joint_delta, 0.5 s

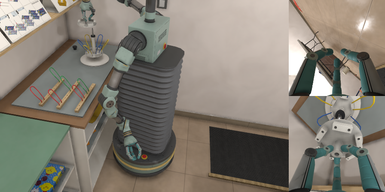R joints 108 23 -92 71 -135 125 142, 621 -189 1111, 18 -19 -97, 77 64 2, 23, tips 0 -18 146, 17 10 145, -18 11 145. L joints 19 27 -131 63 -135 72 12, -88 396 467, -62 53 -57, 39 -43 -82, 24, tips 0 20 147, 17 -10 147, -17 -10 147. Torso joints 357. Base. Camera -494 1366 1781, 29 -75 -60, -92 -39 5

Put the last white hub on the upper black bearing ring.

R490535524667502543611485t500514494i482492491m517489491 L500500500500501500499499t500499499i500500500m500500500 B500500500
